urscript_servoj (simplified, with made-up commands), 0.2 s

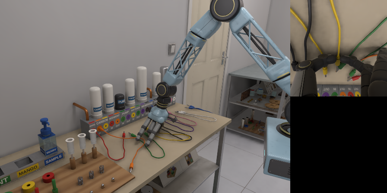R joints 6 37 3 115 13 16 -102, 708 -9 808, 21 8 -97, 6 99 10, 8, tips 0 -18 158, 30 120 161, 0 13 160, -30 120 161. Torso joints 455. Base. Camera 244 987 1415, 43 -84 -33, -89 -46 0
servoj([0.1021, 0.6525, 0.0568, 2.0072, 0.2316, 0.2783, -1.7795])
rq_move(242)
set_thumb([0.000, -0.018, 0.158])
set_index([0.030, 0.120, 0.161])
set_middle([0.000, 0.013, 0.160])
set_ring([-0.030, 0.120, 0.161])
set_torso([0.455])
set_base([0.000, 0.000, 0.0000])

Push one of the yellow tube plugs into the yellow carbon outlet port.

servoj([0.1020, 0.6504, 0.0567, 2.0071, 0.2313, 0.2806, -1.7790])
rq_move(255)
set_thumb([0.000, -0.013, 0.156])
set_index([0.030, 0.121, 0.161])
set_middle([0.000, 0.005, 0.156])
set_ring([-0.030, 0.116, 0.164])
set_base([0.000, 0.000, -0.0003])
